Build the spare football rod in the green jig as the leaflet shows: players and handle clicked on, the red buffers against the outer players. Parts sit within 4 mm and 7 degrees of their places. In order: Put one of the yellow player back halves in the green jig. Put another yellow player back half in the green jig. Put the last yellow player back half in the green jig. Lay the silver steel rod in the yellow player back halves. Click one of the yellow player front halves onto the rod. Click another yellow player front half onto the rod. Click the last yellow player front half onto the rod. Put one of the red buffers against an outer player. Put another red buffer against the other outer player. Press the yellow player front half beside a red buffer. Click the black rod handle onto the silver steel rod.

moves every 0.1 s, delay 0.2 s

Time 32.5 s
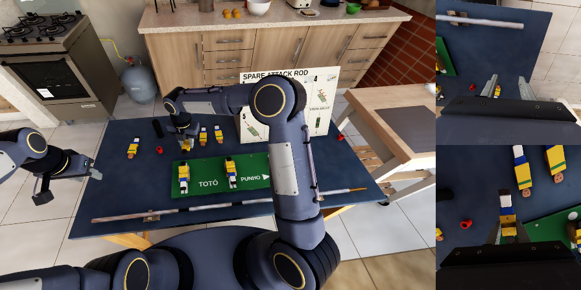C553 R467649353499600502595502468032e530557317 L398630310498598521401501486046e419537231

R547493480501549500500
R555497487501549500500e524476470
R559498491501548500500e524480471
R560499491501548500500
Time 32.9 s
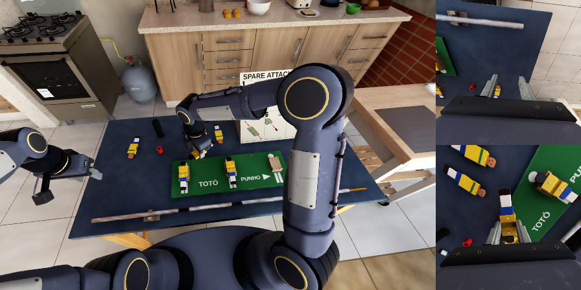C553 R485645344501600505550504414032e539545303 L398630311498598521401500486046e419537231

R561499492501548499500
R563499492501549498500
R562499492501549498500
R561499493501548498500
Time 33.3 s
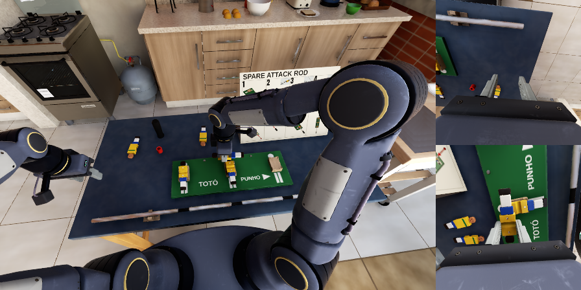C553 R510645341505600505483506402032e550539292 L398630311498598521401500486046e419537232

R561499495501548498500
R561500499500548498500
R560500501500548498500
R555502503500543498500
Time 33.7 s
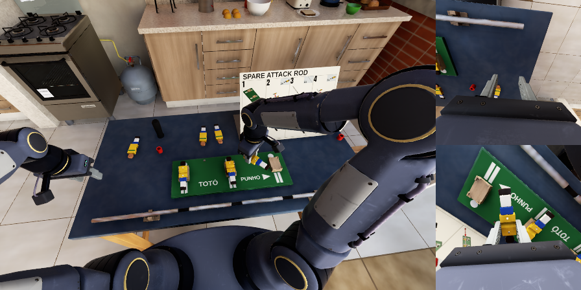C553 R536645340509600501423507436032e558537285 L398630311498598521401500486046e419537232

R546505503500536498500
R532510503500525498500
R516515501500513499500
R505514500
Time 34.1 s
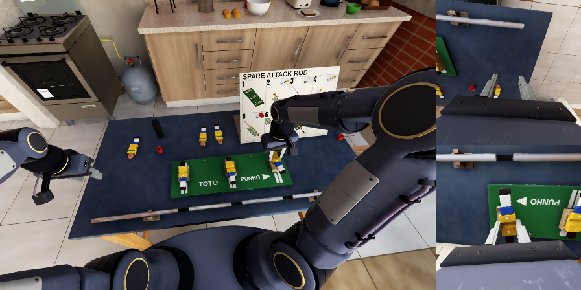C553 R555648341510599495402509484032e560538286 L398630311497598521401500486046e419537232

hold
hold
hold
hold
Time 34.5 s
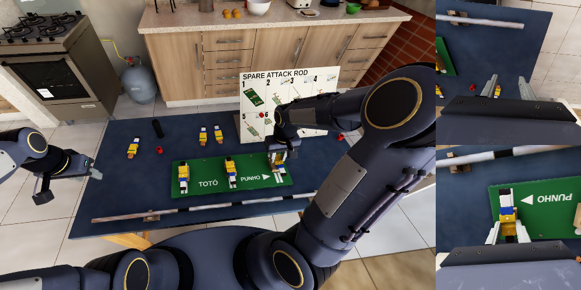C553 R556651341510599495401510488032e559538289 L398630311497598521401500486046e419537232

hold
R500500499
R499500499
hold
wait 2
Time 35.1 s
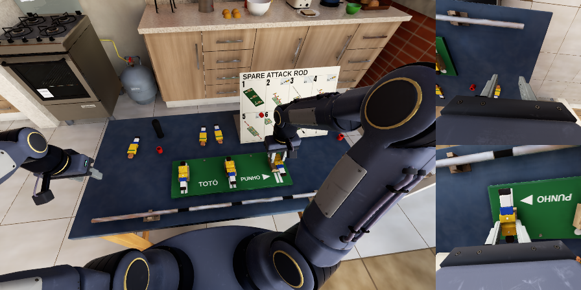C553 R556651341510599495401510487032e559539289 L398630311497598521401500486046e419537232

R502504499
R503508500500501500500
R502509500
R501506500
R500504499501500500500
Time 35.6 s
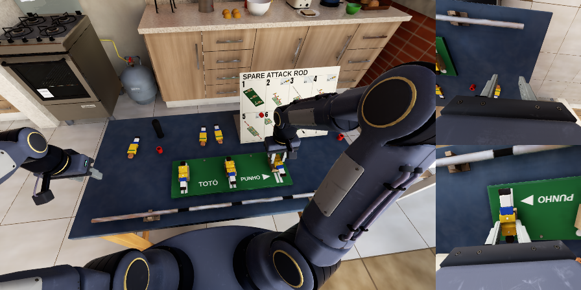C553 R556654341510599495401510488032e558539291 L398630311497598521401500486046e419537232

R500503499
R499501500
R498500501
R498501501501500503500
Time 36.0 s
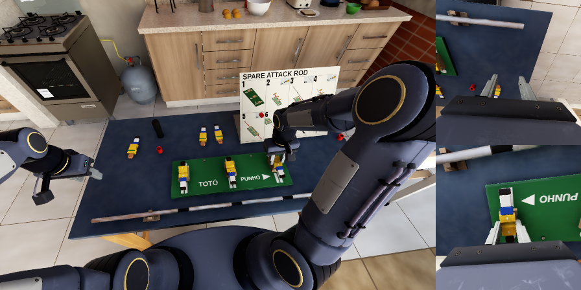C553 R556656342510599496401510488032e558540292 L398630311497598521401500486046e419537232

R500502500503500506500
R501502499504500507500
R501502499504500506500
R501501499502500504500
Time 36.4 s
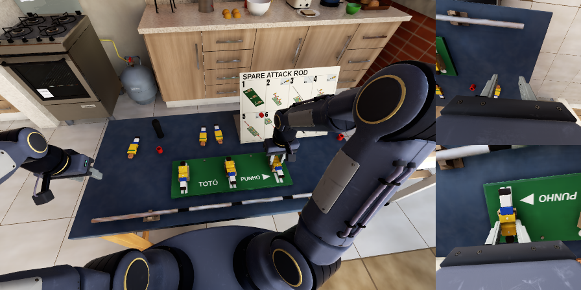C553 R556656342505600498401505488032e560540291 L398630311498598521401500486046e419537232

R501500499
hold
hold
hold
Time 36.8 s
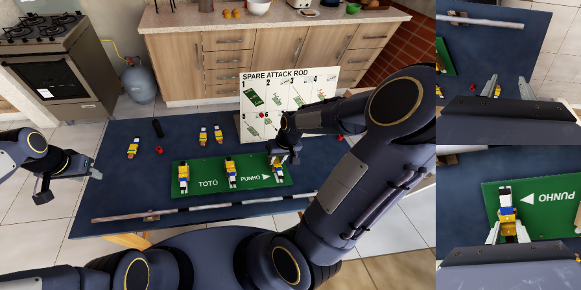C553 R556657342500600500401500488032e562540290 L398630311498598521401500486046e419537232

hold
R501501498
hold
hold
R501501498500500500515
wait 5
R500494499 L505500498500503500500
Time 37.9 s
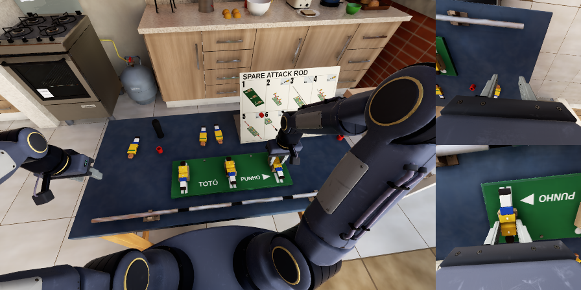C553 R556657342500600500401500488047e562540290 L398630311498598521401500486046e419537232

R500485498500499500500 L514502497499507499500
R498479494500494501500 L527506495499514498500
R496479488500487502500 L541510493498521497500
R495484486500484502500 L555513491496528497500
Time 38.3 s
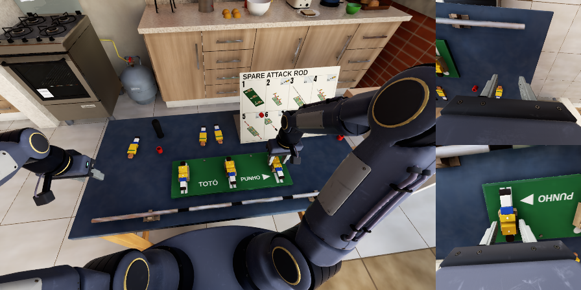C553 R556654341500600500401500487047e564538286 L401631310500598520400501493046e419537231

R496492488500487502500 L566515489495533497500
R495498487499486502500 L569516488494535497500
R493500481498480502500 L571517487493537497500
R489500472498470503500 L571518486493537498500
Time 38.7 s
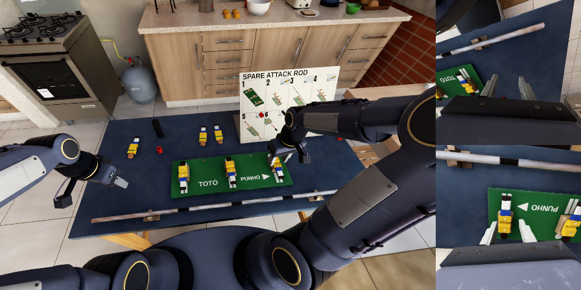C553 R554648336497600500405497468047e567537279 L425637307510599512406506534046e417537235

R486500464497460504500 L570517486494536499500
R485499457495453505500 L571517486494537500500
R484499454494450504500 L571517487493537500500
R485501455494451503500 L565516488493534501500
